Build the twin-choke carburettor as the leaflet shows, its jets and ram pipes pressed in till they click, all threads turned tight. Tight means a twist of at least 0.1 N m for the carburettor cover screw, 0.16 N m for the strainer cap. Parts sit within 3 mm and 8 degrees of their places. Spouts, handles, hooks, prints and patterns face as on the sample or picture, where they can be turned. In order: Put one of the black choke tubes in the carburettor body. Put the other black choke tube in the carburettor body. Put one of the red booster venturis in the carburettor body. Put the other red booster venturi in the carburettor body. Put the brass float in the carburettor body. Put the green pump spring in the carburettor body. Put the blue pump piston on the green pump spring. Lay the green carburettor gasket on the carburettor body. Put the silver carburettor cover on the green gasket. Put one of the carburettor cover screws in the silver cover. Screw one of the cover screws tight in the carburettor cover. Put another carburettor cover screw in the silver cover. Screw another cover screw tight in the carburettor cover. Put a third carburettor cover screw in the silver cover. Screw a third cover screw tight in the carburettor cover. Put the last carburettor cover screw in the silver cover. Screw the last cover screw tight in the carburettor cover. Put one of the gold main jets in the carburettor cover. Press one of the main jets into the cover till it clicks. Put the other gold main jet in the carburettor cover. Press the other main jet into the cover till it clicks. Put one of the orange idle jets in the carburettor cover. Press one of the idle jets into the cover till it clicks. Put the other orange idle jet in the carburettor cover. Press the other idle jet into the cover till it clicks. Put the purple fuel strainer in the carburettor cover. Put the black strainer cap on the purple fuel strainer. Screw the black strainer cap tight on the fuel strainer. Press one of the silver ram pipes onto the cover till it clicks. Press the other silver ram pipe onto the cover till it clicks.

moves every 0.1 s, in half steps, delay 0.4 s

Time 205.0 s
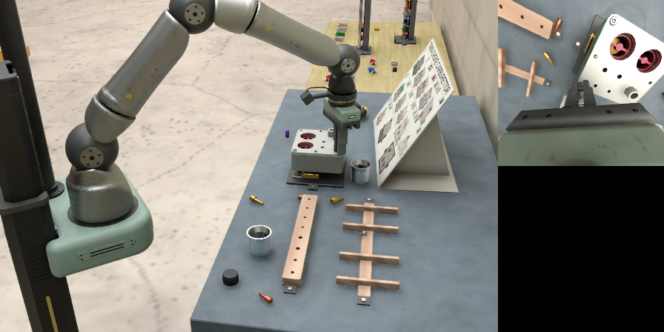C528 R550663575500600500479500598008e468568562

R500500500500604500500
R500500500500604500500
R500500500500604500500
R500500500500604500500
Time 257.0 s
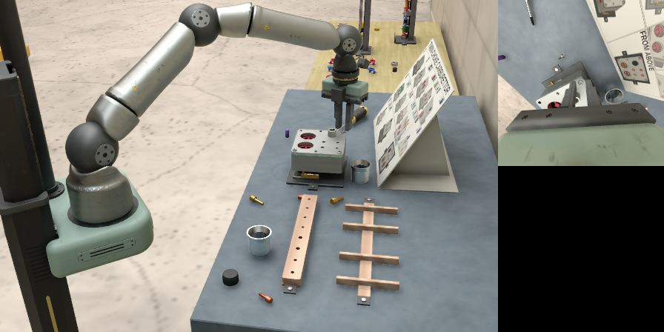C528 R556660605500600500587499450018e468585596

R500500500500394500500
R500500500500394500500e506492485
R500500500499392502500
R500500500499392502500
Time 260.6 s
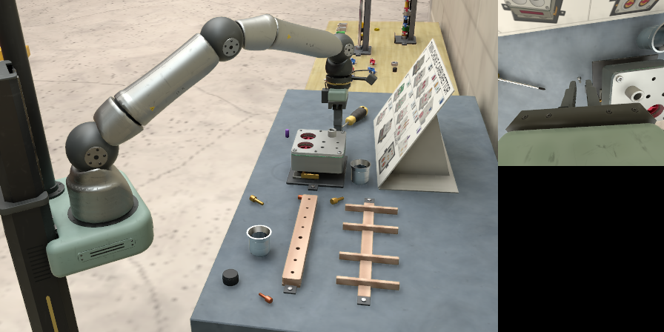C528 R555671621500599488483488402018e481591581

hold
hold
R500512500500504500500
R501524498500510500500
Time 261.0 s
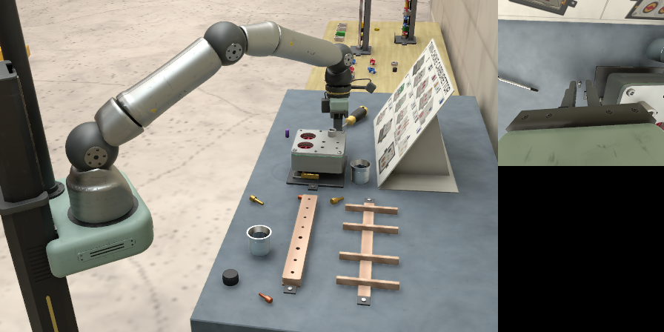C528 R555678621500599487494487401018e483593581

R501524498
R500518500
R500514500
R500514500
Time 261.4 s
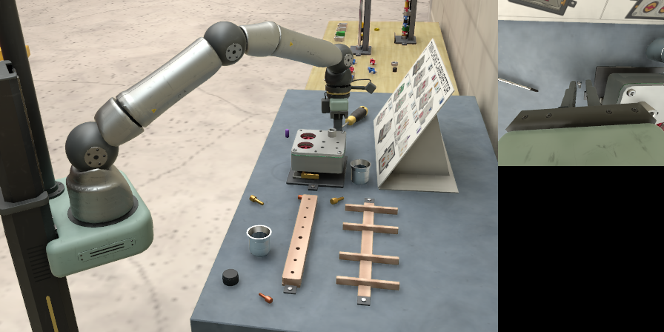C528 R555678621500599487493487401018e483593581

R500510500
hold
R500500500
R500500500500500500482
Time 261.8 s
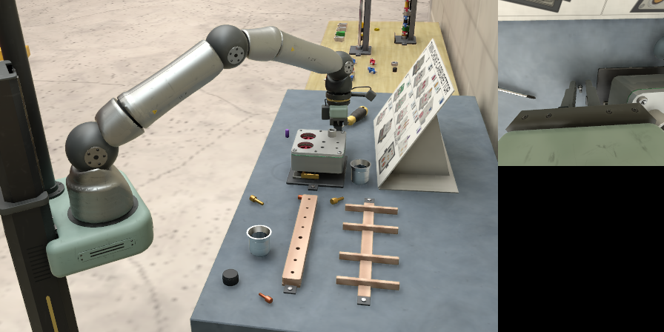C528 R555683620500599487489487401018e484595581

hold
hold
hold
hold
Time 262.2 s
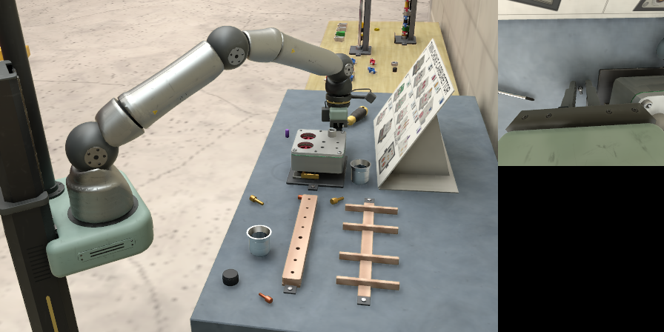C528 R555684620499599487489487401018e484596581

hold
R500488500501500498500
R500474500499502494500
R503460499497502483500
R507454500495502472500
R508452498494502467500
R508454498494504467500
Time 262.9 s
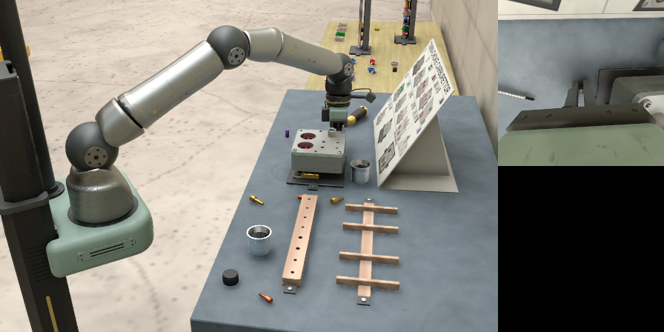C528 R555683620500599487489487401009e484595581

R505456496494504467500
R501458496492502466500
R493464496493502464500
R487470494495504465500
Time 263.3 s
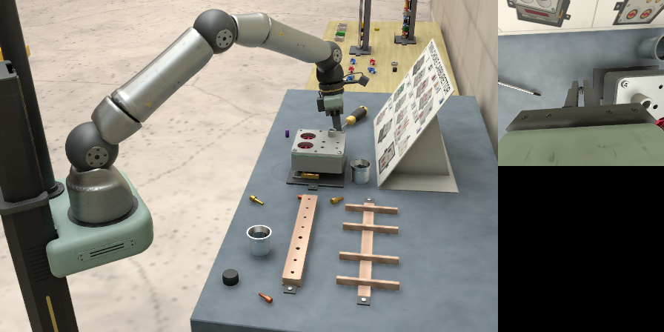C528 R556674620518597484485486402009e476585582

R478476490495504468500
R472482488494502467500
R467486488495502465500
R465488488495502465500
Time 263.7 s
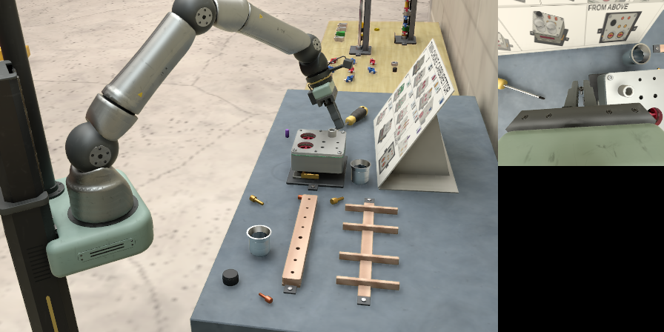C528 R556665619542588478479486403009e464575586

R463488487496502466500
R462486489496502466500e433494542
R461486486496502466500
R462488489495502465500
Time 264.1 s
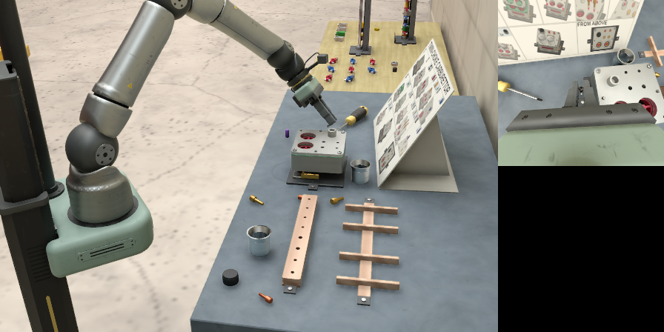C528 R551660617562574474474488404009e450568591

R463488487498502464500
R462486489498502464500
R460486487498502464500
R463488490496500466500
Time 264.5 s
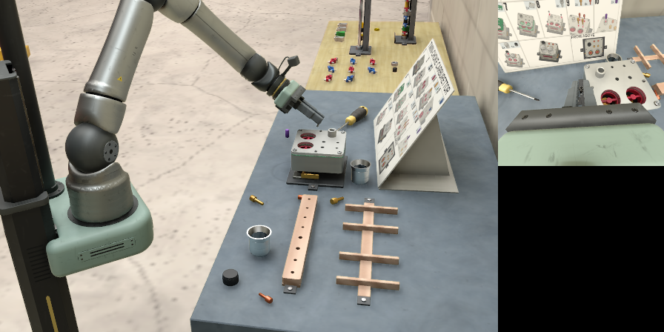C528 R542658614579554471471492405009e436565600

R476502493497500479500
R489516495500500490500
R498514499
hold
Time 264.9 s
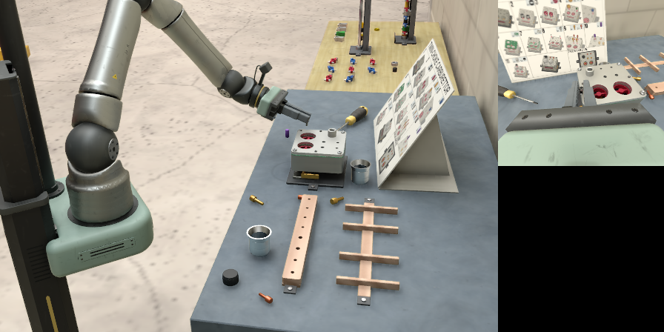C528 R533655612590531469468498405009e426568607

R500500500
hold
hold
hold
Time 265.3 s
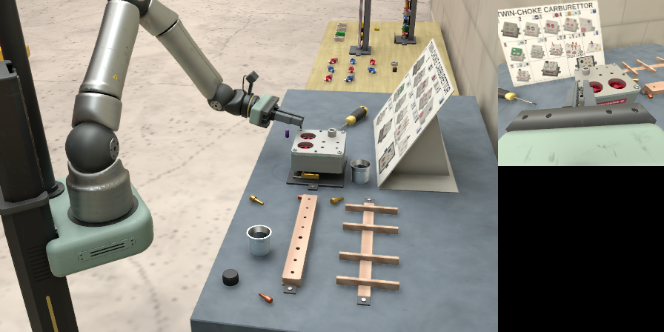C528 R530656611593520469469500405009e424571611

R500504500508500498500
R500508500514500497500
R500510500509500497500
R500510500
R500510500
R500512500
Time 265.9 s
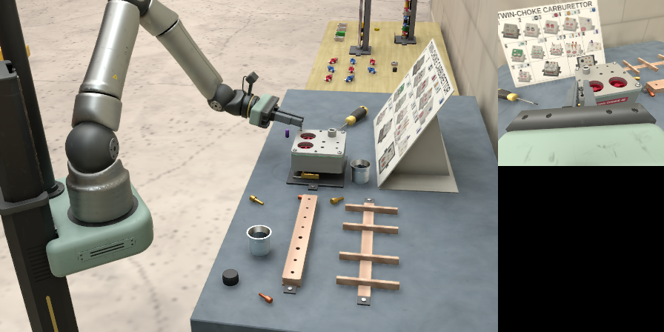C528 R530657611593521470469504405009e425571611

R500516500
R500520500
hold
hold
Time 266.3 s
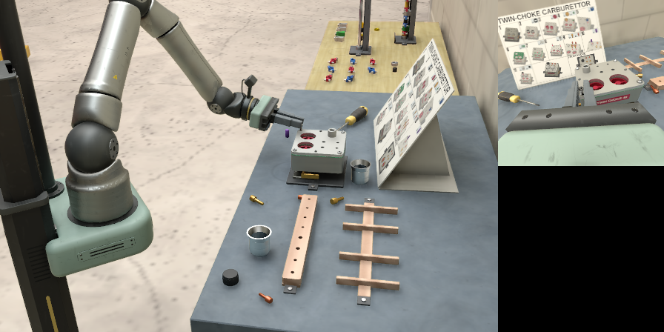C528 R530658611594519471469508405009e425572612

R499512502500500507500
R499504502
R499496502
R499490502
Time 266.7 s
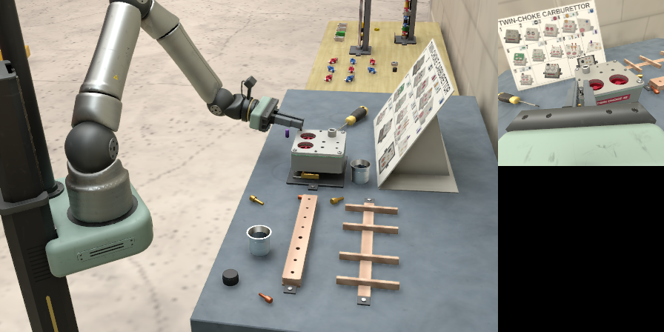C528 R530658610594518470469508405009e425573613

hold
R500496500
hold
hold
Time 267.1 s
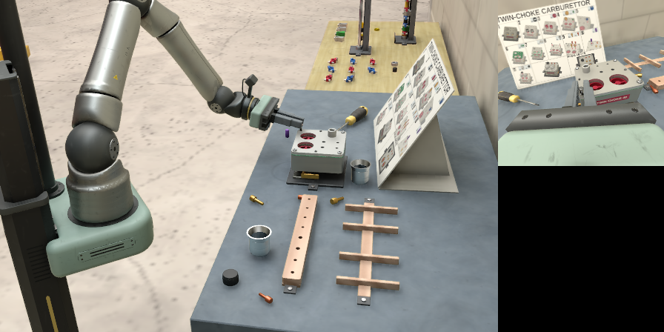C528 R530657611593521470468507405009e425572612

R500502500488500504500
R500506500478500507500
R500508500485500504500
R502508501
R500508500
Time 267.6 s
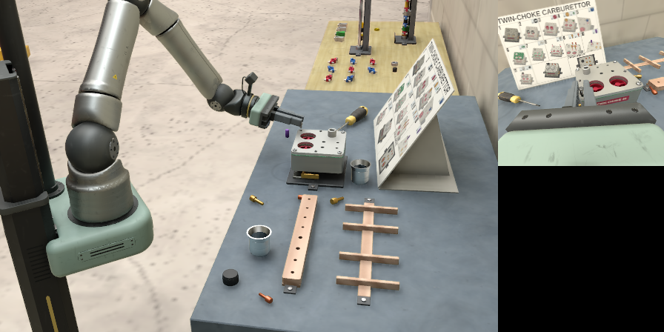C528 R530656611593521470468507405009e425571611

R500508500
R500506500
hold
hold
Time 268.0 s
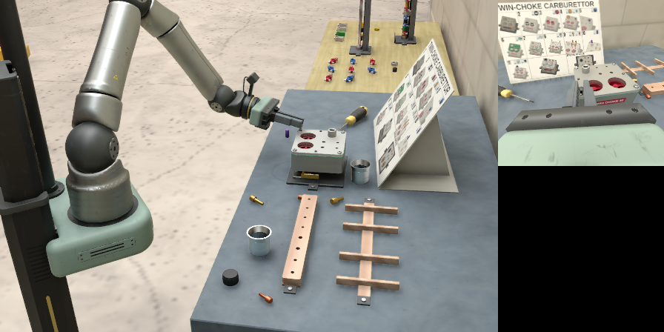C528 R530658611593521468468496405009e425572612

hold
R500502500
R500504500
R500506500
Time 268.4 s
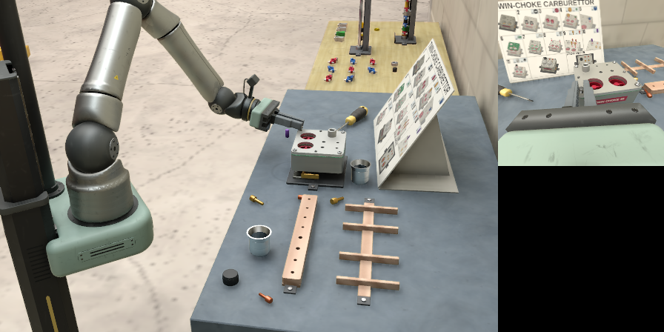C528 R530659611593521468468496405009e425573613

R500506500500500500510
R500504500500500500509
hold
hold
hold
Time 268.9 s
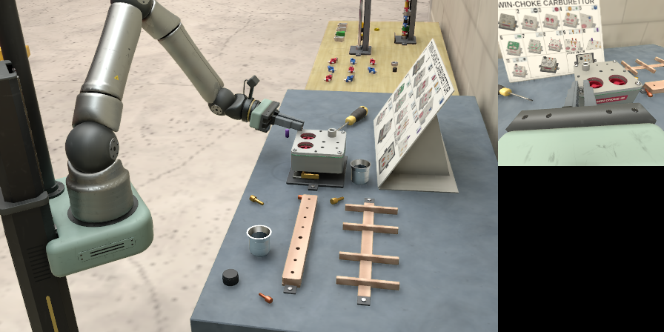C528 R530660611593521468468496405009e426574614

hold
R500500500504500515500
R498500499510500528500
R499500497511500534500
R499502502511500534500
R500502500511500534500
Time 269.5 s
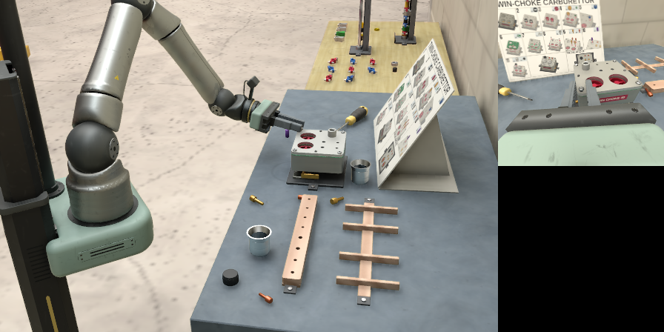C528 R530660611592522468469496405018e426574614

R500502500512500535500
R500502500512500535500
R499502502511500534500
R499502502511500534500
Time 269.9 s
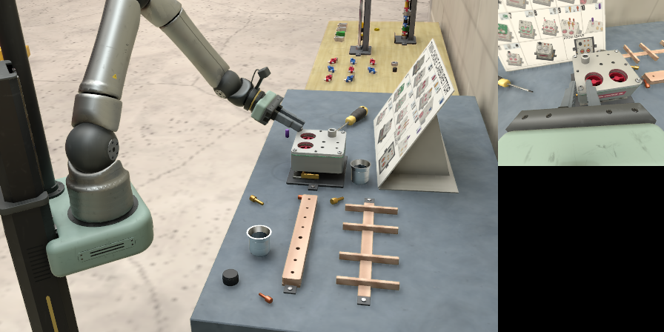C528 R530660611583547471469497405018e428565603

R500502500511500534500
R498504499511500534500
R497504501511500534500
R498504499511500534500
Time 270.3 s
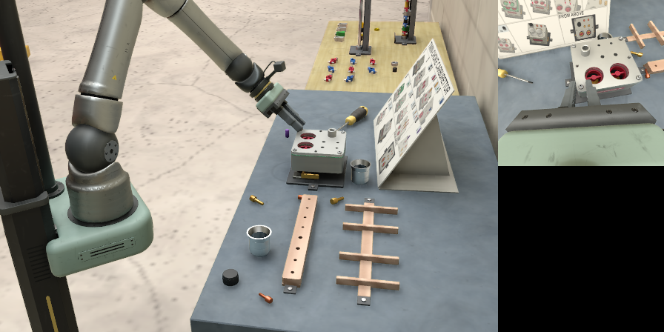C528 R530661611568569476470497405018e432559592

R500504500511498534500
R499504502511498534500
R497504501512500535500
R498504499512500535500
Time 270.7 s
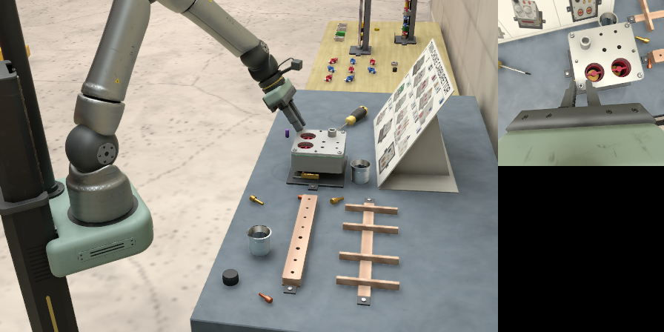C528 R529661611548586483470498405018e439557582

R500502500511500534500
R499502502511500534500
R499502502510494531500
R500502500505468521500
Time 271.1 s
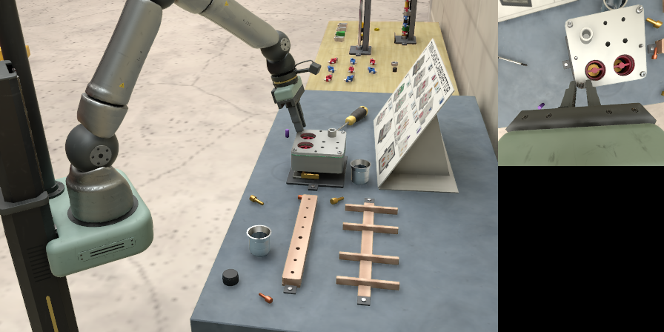C528 R529662611525597492471499404018e448558575

R500502500502440508500
R498500499500426500500
R500500500500426500500
R500500500500438500500
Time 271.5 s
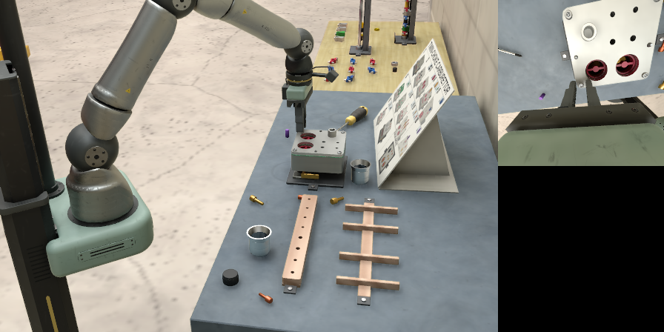C528 R529662611501600500476500403018e457563571

R500502500500450500500
R497502501500454500500e521508466
R500502500500456500500e543520433
R502500497500458500500e556534414
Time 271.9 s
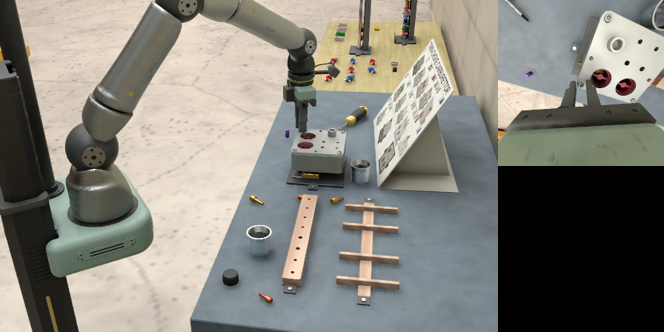C528 R529662611500600500528500404018e461564567

R503498499500470500500e543530433
R501496503
hold
R498500503502498501482
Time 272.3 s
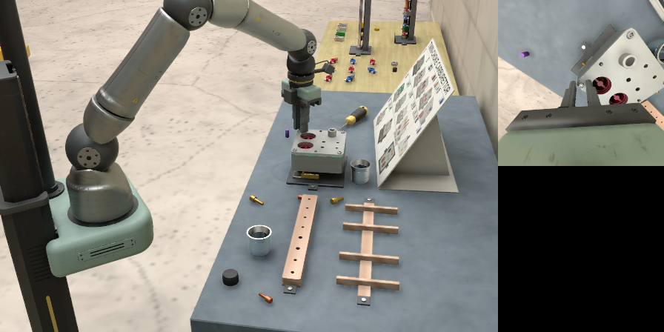C528 R529663611500600500560500420018e466566559

R500502500
R500502500500500500500
hold
hold
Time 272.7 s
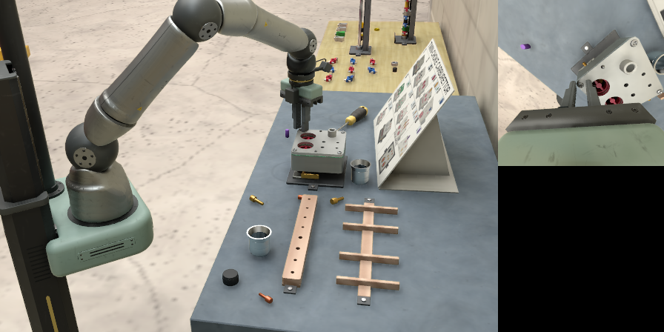C528 R529662611500600500567500426018e471570550

hold
R500502500500544500500
R500502500500590500500
R500502500500604500500
R500500500500604500500
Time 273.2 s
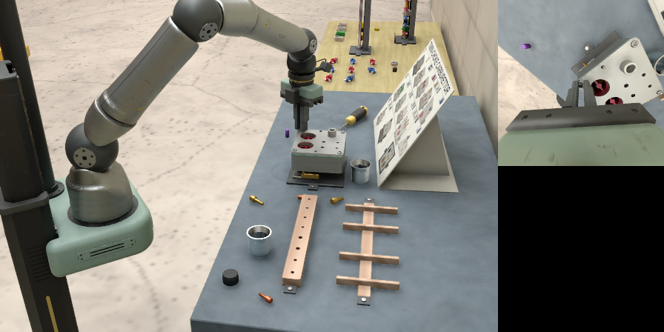C528 R529662611500600500568500426009e471570550

R500500500500604500500
R500500500500604500500
R500500500498606499500
R500500500498606499500
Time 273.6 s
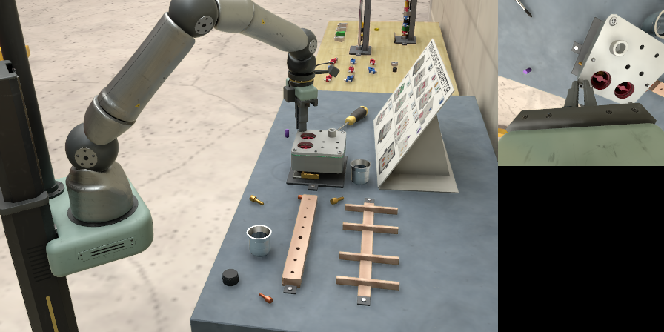C528 R529662611500600500521500402009e469568554

R500500500500604500500
R500500500500604500500
R500500500500604500500
R500500500500604500500
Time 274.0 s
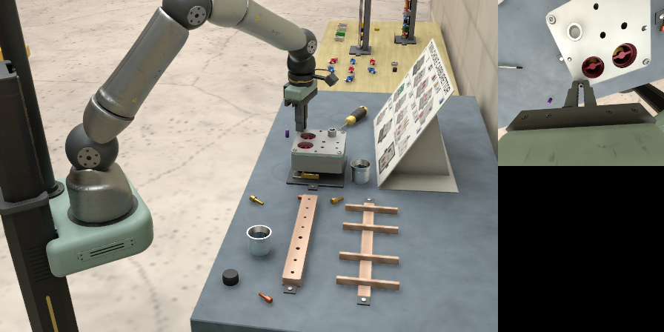C528 R529662611500600500444500417009e465565560

R500500500500604500500
R500500500500604500500
R500500500500604500500
R500500500500604500500
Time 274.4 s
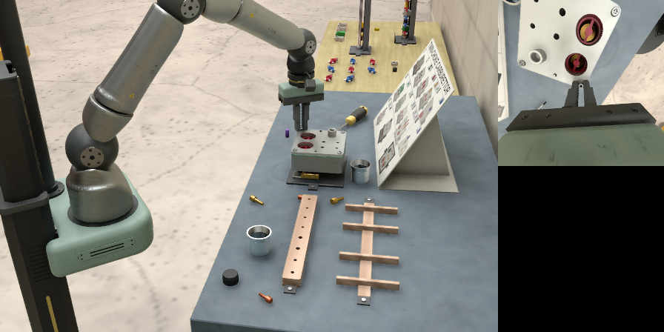C528 R529662611500600500402500483009e462564565

R500500500500604500500
R500500500500606500500
R500500500500606500500
R500500500500604500500
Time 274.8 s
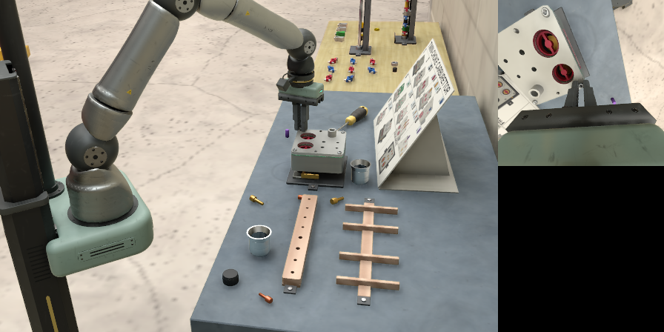C528 R529662611500600500419500558009e459563570

R500500500500604500500
R500500500500604500500
R500500500500604500500
R500500500500604500500
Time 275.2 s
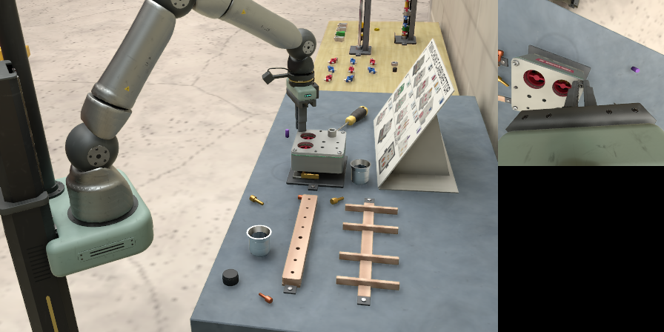C528 R529662611500600500486500599009e456563575

R500500500500604500500
R500500500500604500500
R500500500500606500500
R500500500500606500500
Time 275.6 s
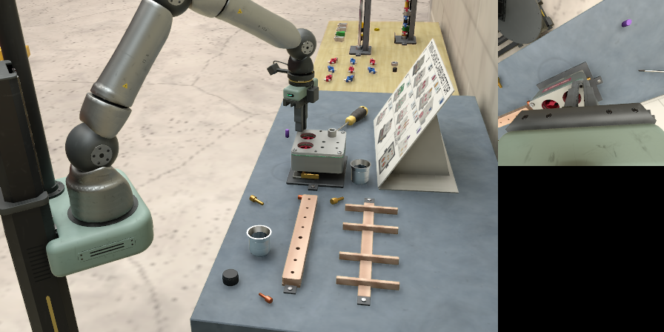C528 R529662611500600500561500579009e454564580

R500500500500604500500
R500500500500604500500
R500500500500604500500
R500500500500602500500
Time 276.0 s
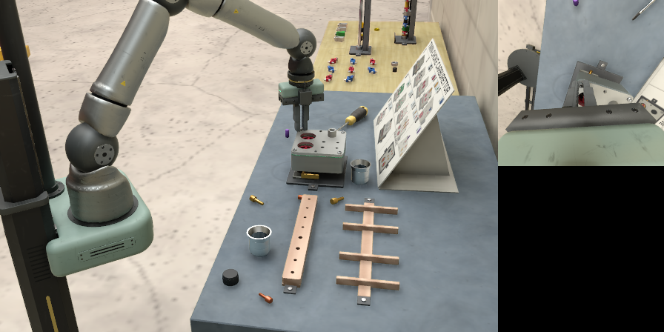C528 R529662611500600500599500511009e451565585

R500500500500594500500
R500500500500584500500
R500500500500566500500e485518536
R500498500500534500500
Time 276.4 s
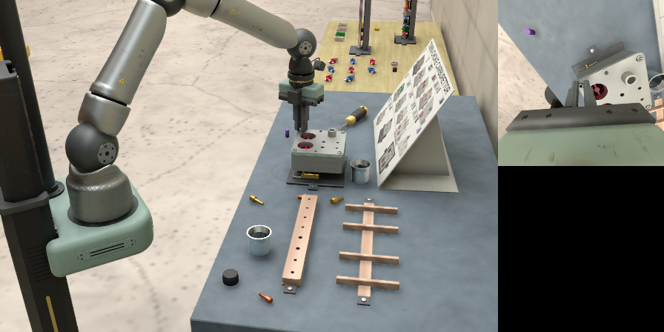C528 R529663611500600500583500445009e449566591

hold
hold
hold
hold
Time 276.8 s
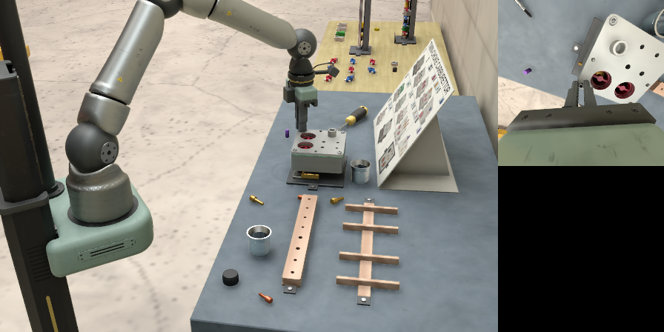C528 R529663611500600500525500403009e446569598

hold
hold
R499496502
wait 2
R499496502500500500510
R499496502500500500509
R500498500
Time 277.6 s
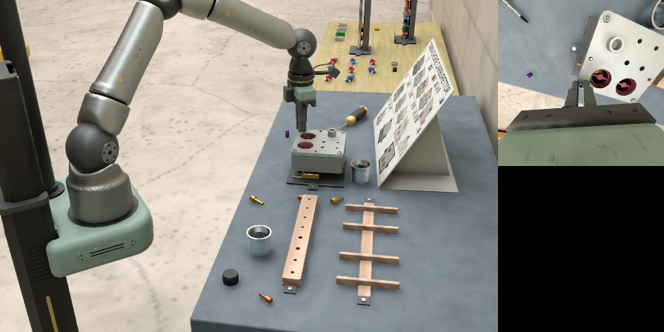C528 R529663611500600500521500402009e446570599

hold
R500502500502482501500
R500500500500440500500
R501500498500406500500
R500500500500394500500
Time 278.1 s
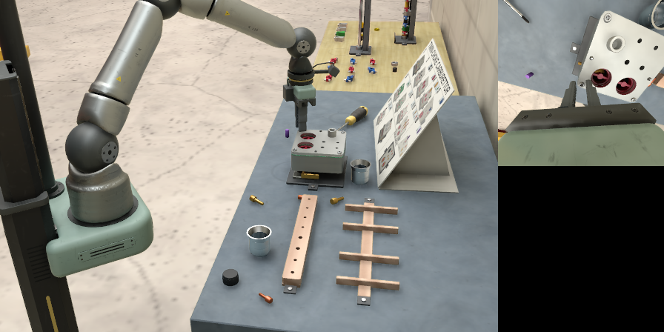C528 R529662611500600500521500402018e446570599

R500500500500392500500
R498500499500392500500
R500500500500392500500
R500500500500392500500
